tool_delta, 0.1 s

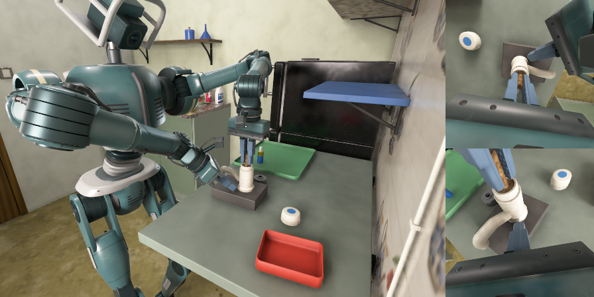R 30 359 617, 72 68 17, 23 -1 -97, 0. L 73 277 631, 0 100 0, -83 1 56, 10. Base. Camera 1308, 0 36 93, 100 0 0

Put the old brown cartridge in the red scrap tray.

R487500509500496501501 L500499485500500500490 B500500500
